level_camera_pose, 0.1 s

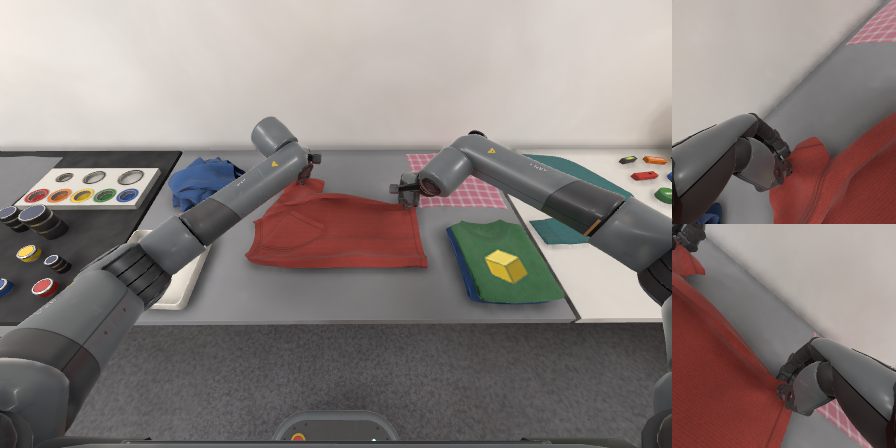R 188 527 508, 0 100 0, -1 0 100, 0, tips 17 46 120, 25 59 124, 6 59 124, -13 55 121. L -95 506 588, 0 100 0, -16 0 -99, 0, tips 17 -43 121, 25 -59 124, 6 -58 124, -13 -54 121. Base. Head 0 50. Camera 1332, 0 77 64, 100 0 0
R547632377500600500499500600000t500500500i500500500m500500500r500500500 L476626397500600500484500401000t500500500i500500500m500500500r500500500 B500500500 E500500

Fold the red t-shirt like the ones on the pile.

R547630377500600501499499600000t505524487i498481492m500492497r500501500 L475622396500600502486502401000t505473486i498521491m500510496r500501500
